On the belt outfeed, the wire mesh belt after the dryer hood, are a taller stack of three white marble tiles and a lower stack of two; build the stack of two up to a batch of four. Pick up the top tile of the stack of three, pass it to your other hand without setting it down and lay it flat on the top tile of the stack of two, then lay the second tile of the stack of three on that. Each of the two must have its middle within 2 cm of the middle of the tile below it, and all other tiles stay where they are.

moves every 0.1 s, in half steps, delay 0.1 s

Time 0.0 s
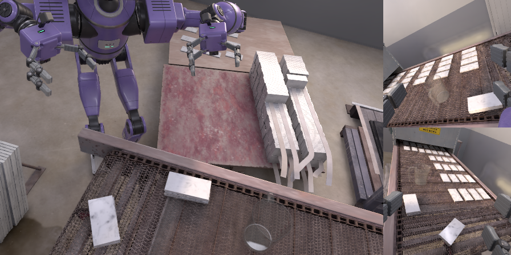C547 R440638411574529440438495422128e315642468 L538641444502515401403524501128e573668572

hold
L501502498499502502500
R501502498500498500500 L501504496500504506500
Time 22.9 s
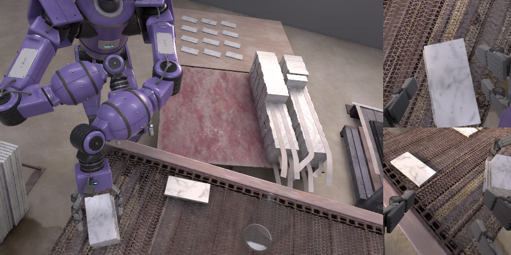C547 R480701416537564433409510460101e386678416 L463714353514591460405500467100e502659446

L552442537481504501509
L562450544479504500500
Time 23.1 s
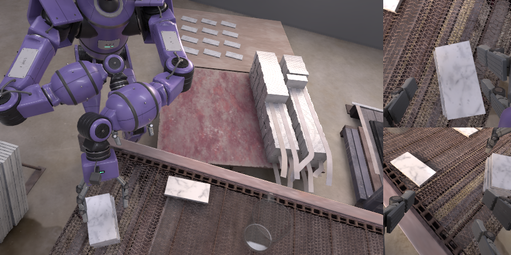C547 R480701416537564433409510460101e386678416 L468707356513588454405498469103e511655448

L567458550479502500506
L567462550481502501500
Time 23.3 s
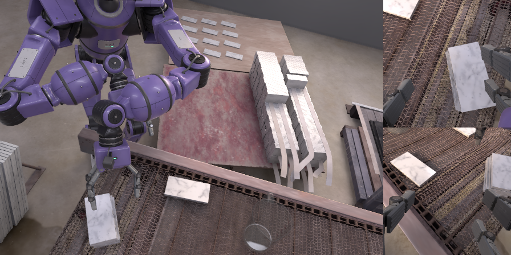C547 R480701416537564433409510460101e386678416 L475701361512584446405495470111e524653453

L566464547484502500500
L559466541485502500500
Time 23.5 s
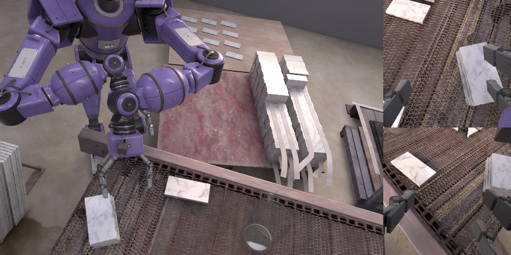C547 R480701416537564433409510460101e386678416 L483697367512579440404492472114e535652459

L546472536489502501500e554484544
L533478524
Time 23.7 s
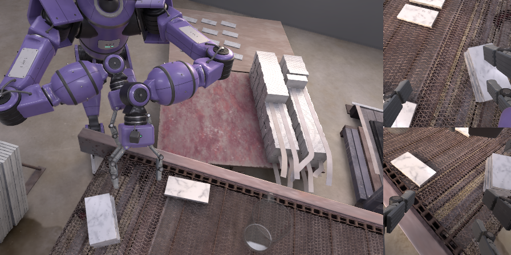C547 R480701416537564433409510460101e386678416 L489694371511576436404491473114e544651465

L519486514498500499503
L507494504
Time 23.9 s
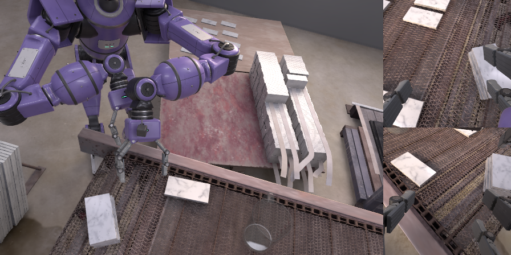C547 R480701416537564433409510460101e386678416 L492691374511575434404490473114e548649469

hold
hold
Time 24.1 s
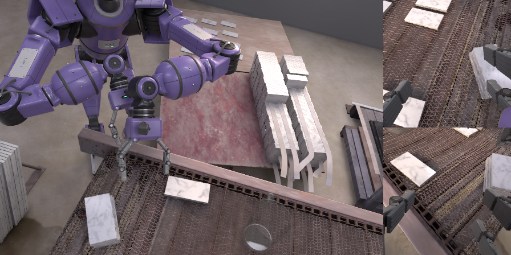C547 R480701416537564433409510460101e386678416 L492691374511574434404490473114e549649470

L500500500
hold
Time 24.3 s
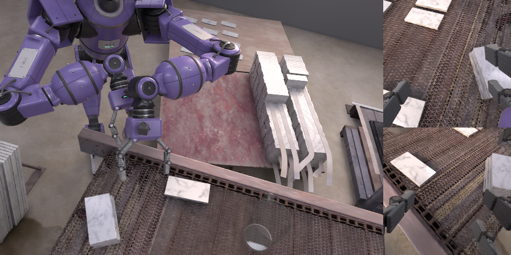C547 R480701416537564433409510460101e386678416 L492691374511575434404490473117e549649470

hold
hold
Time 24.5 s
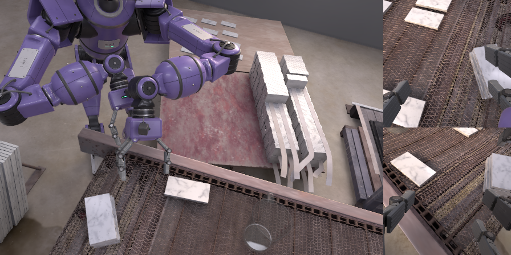C547 R480701416537564433409510460101e386678416 L492691374511575434404490473117e549649470

hold
hold
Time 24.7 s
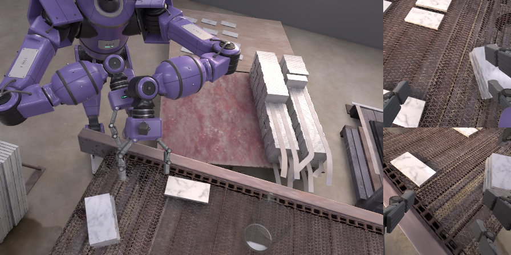C547 R480701416537564433409510460101e386678416 L492691374511575434404490473117e549649470

hold
hold
